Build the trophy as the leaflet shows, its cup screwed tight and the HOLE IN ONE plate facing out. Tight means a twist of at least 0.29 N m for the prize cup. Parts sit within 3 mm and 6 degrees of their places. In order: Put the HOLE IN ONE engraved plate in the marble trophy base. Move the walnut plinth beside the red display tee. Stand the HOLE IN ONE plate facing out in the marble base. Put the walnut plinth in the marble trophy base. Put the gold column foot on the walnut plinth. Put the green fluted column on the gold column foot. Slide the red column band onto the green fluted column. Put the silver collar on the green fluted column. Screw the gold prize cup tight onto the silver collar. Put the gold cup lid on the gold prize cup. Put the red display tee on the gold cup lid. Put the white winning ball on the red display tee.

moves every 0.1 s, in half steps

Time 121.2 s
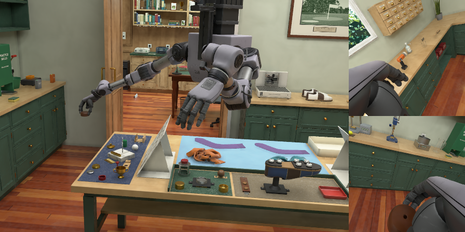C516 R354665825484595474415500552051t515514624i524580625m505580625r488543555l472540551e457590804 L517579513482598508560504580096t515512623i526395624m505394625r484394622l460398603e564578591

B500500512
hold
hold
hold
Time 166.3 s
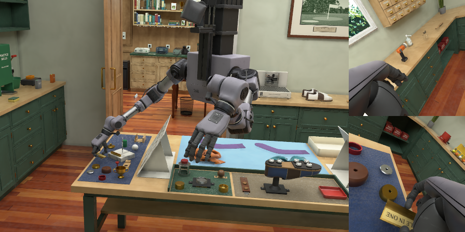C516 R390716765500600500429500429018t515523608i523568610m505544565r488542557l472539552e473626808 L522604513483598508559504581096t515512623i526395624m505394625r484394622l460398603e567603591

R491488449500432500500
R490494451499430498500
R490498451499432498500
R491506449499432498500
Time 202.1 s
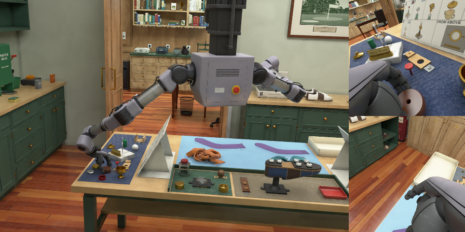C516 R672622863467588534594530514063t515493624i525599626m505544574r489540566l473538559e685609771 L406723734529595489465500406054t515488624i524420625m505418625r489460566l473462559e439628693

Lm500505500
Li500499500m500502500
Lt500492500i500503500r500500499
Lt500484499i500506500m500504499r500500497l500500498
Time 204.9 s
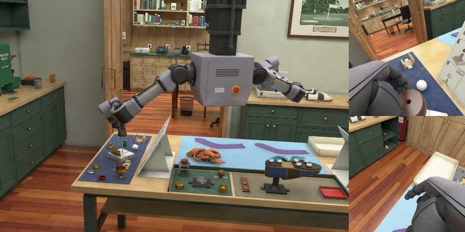C516 R672622863467588534594530514063t515493624i525599626m505544574r489540566l473538559e685609771 L422686792531595497491500400051t515487625i523421625m505421625r488458556l472461551e438628697

hold
L499504498501500497500
L501508497500500496500
L501514497500500496500
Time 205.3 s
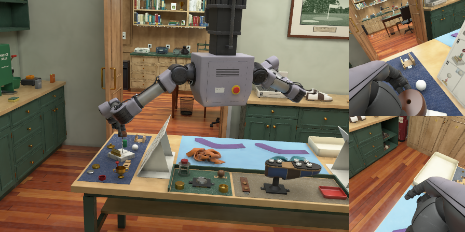C516 R672622863467588534594530514063t515493624i525599626m505544574r489540566l473538559e685609771 L422687792532595497491500400051t515487625i523421625m505421625r488458556l472461551e438628697

L502520499
L500532500
L500542500
L500554500
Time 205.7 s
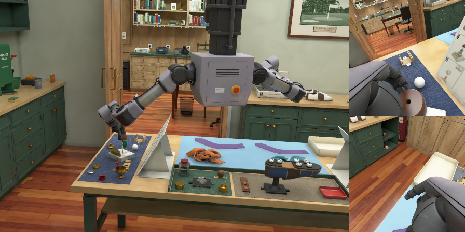C516 R672622863467588534594530514063t515493624i525599626m505544574r489540566l473538559e685609771 L422693792533594497491500400051t515487625i523421625m505421625r488458556l472461551e441632700

L500562500
L502568499
L500566500
L500562500
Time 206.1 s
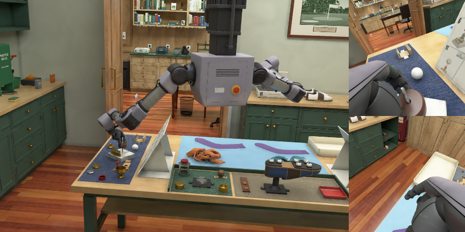C516 R672622863467588534594530514063t515493624i525599626m505544574r489540566l473538559e685609771 L422707792533594497491500400051t515487625i523421625m505421625r488458556l472461551e447639706

L500554500
L500540500
L500524500
L500510500
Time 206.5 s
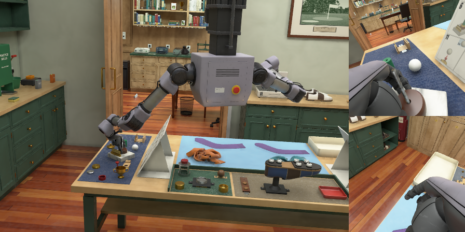C516 R672622863467588534594530514063t515493624i525599626m505544574r489540566l473538559e685609771 L422715792533594497491500400051t515487625i523421625m505421625r488458556l472461551e450641711

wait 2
Lt500491499i500505499m500504499
Lt499500500i500501500m500501500
Lt500501500i500499500m500499500
hold
Lt501500500i500499500m500499500
Lt500501500i500499500m500499500
Lt500505500i501495500m500495500
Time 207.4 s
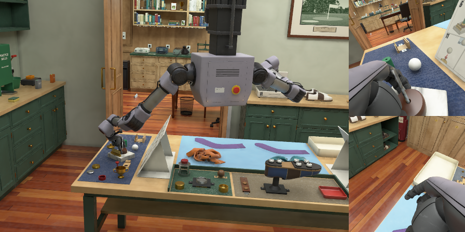C516 R672622863467588534594530514063t515493624i525599626m505544574r489540566l473538559e685609771 L422716792533594497491500400055t516489624i524419625m505419625r488458556l472461551e450642711

Lt500508500i501490500m500490500r500501505l500501504
L500498500t500506500i501492500m500492500
Li500496500m500496500r500501505l500501505
Lr500501505l500501505
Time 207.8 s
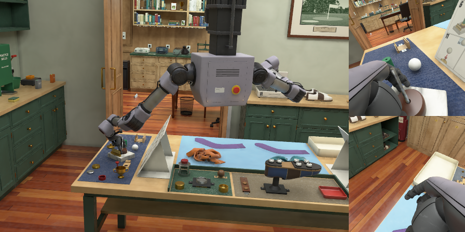C516 R672622863467588534594530514063t515493624i525599626m505544574r489540566l473538559e685609771 L422716792533594497491500400071t515496625i524410626m505410625r489459561l473462555e450641711

Lr500501505
hold
Ll500500501
L500496500
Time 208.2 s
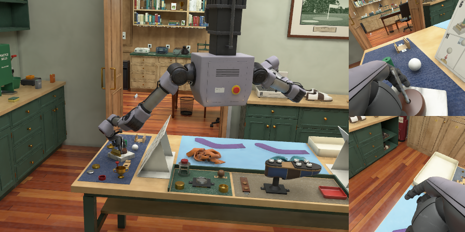C516 R672622863467588534594530514063t515493624i525599626m505544574r489540566l473538559e685609771 L422716792533594497491500400071t515496624i524411626m505410625r489460566l473462559e450641711

L500494500
L500482500
L500460500
L498430501
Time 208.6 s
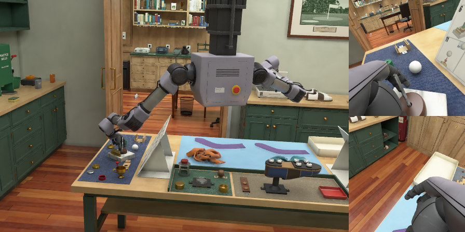C516 R672622863467588534594530514063t515493624i525599626m505544574r489540566l473538559e685609771 L422711792533594497491500400071t515496624i524411626m505410625r489460566l473462559e448640708

L497404499
L497388499
L498384496500500500500
L486410480501500502500
